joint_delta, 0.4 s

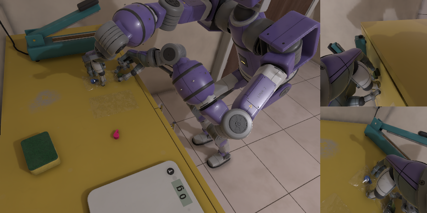R joints 140 -12 -102 26 -109 105 -74, 699 -49 15, 0 -1 -100, 27 -96 1, 48, tips 15 15 124, 24 78 126, 6 76 125, -10 40 65. L joints 96 25 -52 114 38 -63 -41, 621 -40 17, 84 -2 -54, 3 100 0, 21, tips 15 -22 124, 15 -72 125, 7 -44 74, -10 -40 66. Torso joints 185. Camera 781 569 488, -34 -61 -71, -90 43 7

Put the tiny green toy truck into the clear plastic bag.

R497498499496500498498498t500501500i500499500m500500500r500500500 L496504501531492479518492t501496499i500503500m500500499r500500499
